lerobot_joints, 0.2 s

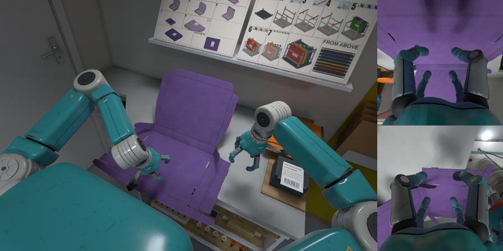R joints 103 71 -70 103 110 -90 -80, 481 -234 166, 8 14 -99, -72 69 4, 67, tips 0 -40 123, 40 0 123, 0 40 123, -40 0 123. L joints 113 32 -73 132 83 -98 79, 340 34 108, 49 1 -87, -63 70 -34, 60, tips 0 37 124, 37 0 123, 0 -37 123, -37 0 123. Torso joints 272. Base. Camera 12 -230 678, 68 31 -67, 46 -89 6
{"right_j1.pos": 102.7, "right_j2.pos": 71.2, "right_j3.pos": -70.2, "right_j4.pos": 103.0, "right_j5.pos": 110.4, "right_j6.pos": -89.6, "right_j7.pos": -79.7, "right_grip.pos": 53, "right_thumb_x.pos": 0.0, "right_thumb_y.pos": -40.2, "right_thumb_z.pos": 123.4, "right_index_x.pos": 40.0, "right_index_y.pos": 0.0, "right_index_z.pos": 123.0, "right_middle_x.pos": 0.0, "right_middle_y.pos": 39.9, "right_middle_z.pos": 122.9, "right_ring_x.pos": -40.0, "right_ring_y.pos": 0.0, "right_ring_z.pos": 123.1, "left_j1.pos": 113.1, "left_j2.pos": 31.9, "left_j3.pos": -72.6, "left_j4.pos": 131.8, "left_j5.pos": 82.7, "left_j6.pos": -97.6, "left_j7.pos": 79.4, "left_grip.pos": 48, "left_thumb_x.pos": 0.0, "left_thumb_y.pos": 36.7, "left_thumb_z.pos": 123.6, "left_index_x.pos": 36.8, "left_index_y.pos": 0.0, "left_index_z.pos": 123.2, "left_middle_x.pos": 0.0, "left_middle_y.pos": -37.0, "left_middle_z.pos": 123.5, "left_ring_x.pos": -36.6, "left_ring_y.pos": 0.0, "left_ring_z.pos": 123.0, "t1.pos": 271.6, "forward.pos": 0.0, "left.pos": 0.0, "turn_left.pos": 0.0}

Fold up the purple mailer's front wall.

{"right_j1.pos": 102.6, "right_j2.pos": 70.9, "right_j3.pos": -70.3, "right_j4.pos": 102.5, "right_j5.pos": 110.2, "right_j6.pos": -89.6, "right_j7.pos": -80.0, "right_grip.pos": 53, "right_thumb_x.pos": 0.0, "right_thumb_y.pos": -40.8, "right_thumb_z.pos": 123.3, "right_index_x.pos": 39.7, "right_index_y.pos": 0.0, "right_index_z.pos": 122.9, "right_middle_x.pos": 0.0, "right_middle_y.pos": 39.3, "right_middle_z.pos": 123.1, "right_ring_x.pos": -39.8, "right_ring_y.pos": 0.0, "right_ring_z.pos": 122.9, "left_j1.pos": 112.9, "left_j2.pos": 32.0, "left_j3.pos": -72.7, "left_j4.pos": 131.6, "left_j5.pos": 82.4, "left_j6.pos": -97.5, "left_j7.pos": 79.0, "left_grip.pos": 48, "left_thumb_x.pos": 0.0, "left_thumb_y.pos": 36.8, "left_thumb_z.pos": 123.6, "left_index_x.pos": 36.9, "left_index_y.pos": 0.0, "left_index_z.pos": 123.2, "left_middle_x.pos": 0.0, "left_middle_y.pos": -37.1, "left_middle_z.pos": 123.4, "left_ring_x.pos": -37.2, "left_ring_y.pos": 0.0, "left_ring_z.pos": 122.9, "t1.pos": 271.8, "forward.pos": -37.4, "left.pos": 0.0, "turn_left.pos": 0.0}
